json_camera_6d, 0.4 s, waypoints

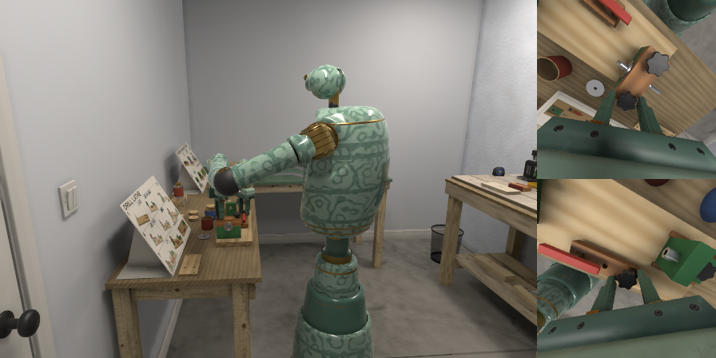R -114 155 1646, 0 97 24, -67 -17 72, 38. L -202 145 1443, 1 97 24, 45 21 -87, 38. Base. Camera 619, -1 -97 -24
{"right": {"position": [-0.114, 0.155, 1.646], "rotation": [-0.744, 0.159, -0.649, -0.668, -0.175, 0.723], "gripper": 0.038}, "left": {"position": [-0.202, 0.145, 1.443], "rotation": [0.894, -0.115, 0.432, 0.447, 0.213, -0.869], "gripper": 0.038}, "base": [0.000, 0.000, 0.000]}

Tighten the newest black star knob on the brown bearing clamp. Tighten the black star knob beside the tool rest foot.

{"right": {"position": [-0.115, 0.155, 1.646], "rotation": [-0.747, 0.160, -0.646, -0.665, -0.175, 0.726], "gripper": 0.004}, "left": {"position": [-0.201, 0.145, 1.443], "rotation": [0.897, -0.114, 0.427, 0.442, 0.214, -0.871], "gripper": 0.004}, "base": [0.000, 0.000, -0.001]}
